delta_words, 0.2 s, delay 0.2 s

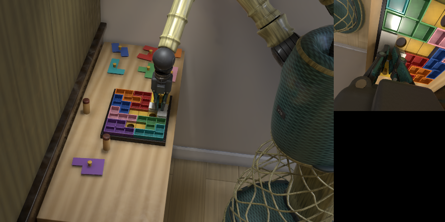R 60 1228 1465, 0 100 1, -99 0 11, 11. Camera 1291, 5 65 76, 100 -7 0

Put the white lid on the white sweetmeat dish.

R right 1 down 8 near 1 close 11
